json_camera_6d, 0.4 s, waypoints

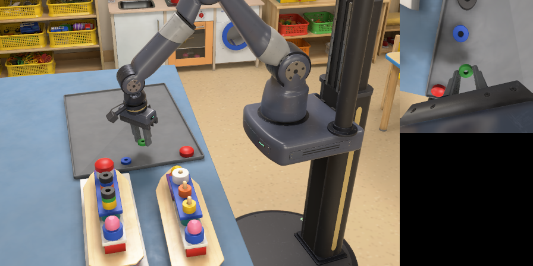R -177 21 1551, 9 77 63, -83 -29 47, 31. Base. Camera 865, 0 -86 -51
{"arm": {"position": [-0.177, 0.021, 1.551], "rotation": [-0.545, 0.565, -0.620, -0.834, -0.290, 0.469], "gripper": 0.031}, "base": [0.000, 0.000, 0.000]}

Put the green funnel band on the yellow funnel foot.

{"arm": {"position": [-0.131, 0.015, 1.408], "rotation": [-0.544, 0.567, -0.619, -0.834, -0.288, 0.470], "gripper": 0.020}, "base": [0.000, 0.000, 0.000]}
